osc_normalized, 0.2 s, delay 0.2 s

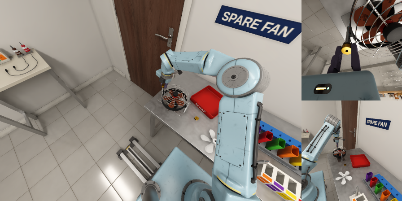R 406 481 130, 0 0 -100, -17 -98 0, 23. Camera -7 233 661, 42 38 -83, 67 -74 0

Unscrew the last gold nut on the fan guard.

[0.007, 0.002, 0.000, 0.003, -0.001, 0.136, 0.99]
